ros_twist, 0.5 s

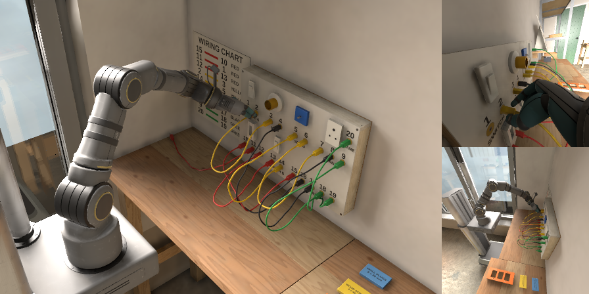R 631 81 268, 78 0 -62, 1 -100 1, 8, tips 8 25 104, 13 54 105, 6 37 54. Base. Camera -215 -812 993, 52 64 -57, 77 -63 0

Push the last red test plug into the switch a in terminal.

twist: {linear: {x: -0.103, y: 0.148, z: -0.007}, angular: {x: -0.01, y: -0.09, z: 0.39}}
gripper: {position: 0.010}
thumb: {thumb_x: 0.003, thumb_y: 0.002, thumb_z: 0.002}
index: {index_x: 0.000, index_y: 0.000, index_z: 0.000}
middle: {middle_x: 0.000, middle_y: 0.000, middle_z: 0.006}
cmd_vel: {linear: {x: 0.000, y: 0.000}, angular: {z: 0.000}}
